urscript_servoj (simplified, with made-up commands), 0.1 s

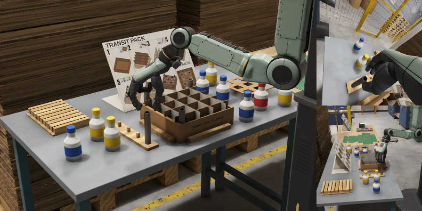R joints -28 -6 111 13 -71 -22, 444 262 160, 0 0 -100, 65 76 0, 35, tips 20 29 149, 31 83 150, 9 84 150, -13 48 80. Torso joints 828. Base. Camera -815 994 780, 78 -48 -39, -53 -85 -2
servoj([-0.4853, -0.0961, 1.9440, 0.2304, -1.2462, -0.3806])
rq_move(177)
set_thumb([0.020, 0.029, 0.149])
set_index([0.031, 0.083, 0.150])
set_middle([0.009, 0.084, 0.150])
set_ring([-0.013, 0.048, 0.080])
set_torso([0.828])
set_base([0.000, 0.000, 0.0000])

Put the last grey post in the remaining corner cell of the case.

servoj([-0.4840, -0.0972, 1.9416, 0.2324, -1.2423, -0.3831])
rq_move(182)
set_thumb([0.020, 0.031, 0.149])
set_index([0.031, 0.081, 0.150])
set_middle([0.009, 0.083, 0.150])
set_ring([-0.013, 0.049, 0.079])
set_base([0.000, 0.000, 0.0003])
